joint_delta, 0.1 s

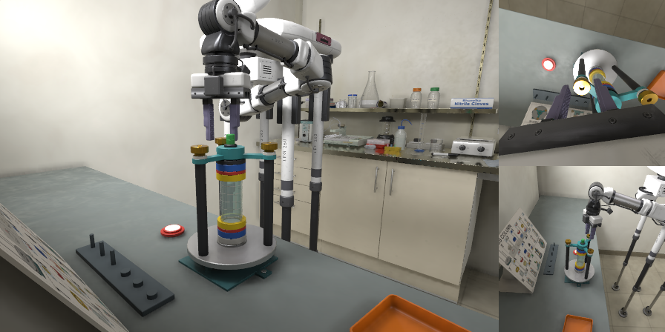R joints -87 104 78 94 75 100 148, 646 317 243, 1 0 -100, -37 93 0, 42. Torso joints 674. Base. Camera 1077 737 302, -76 -61 -20, -63 78 0

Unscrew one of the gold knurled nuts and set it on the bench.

R500496502500502499506500 B500500500
